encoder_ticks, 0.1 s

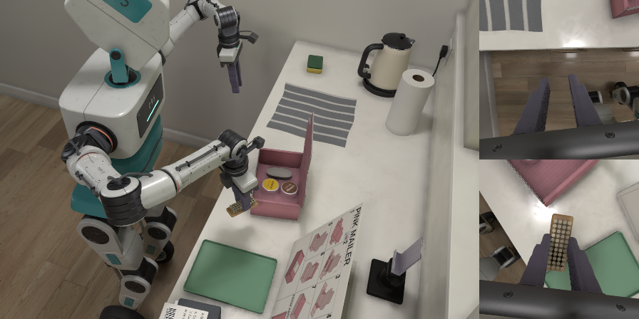R joints 122 43 -113 107 110 -73 13, 462 -161 141, 13 13 -98, 72 -70 0, 26. L joints 113 74 -81 130 107 -104 59, 342 295 195, 17 0 -98, 0 -100 0, 30. Torso joints 391. Base. Camera 586 -985 1179, -12 68 -72, 98 21 4
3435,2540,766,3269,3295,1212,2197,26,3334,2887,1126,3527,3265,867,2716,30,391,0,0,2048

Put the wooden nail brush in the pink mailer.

3425,2462,769,3213,3293,1221,2318,18,3334,2887,1126,3527,3265,868,2715,30,391,0,0,2048
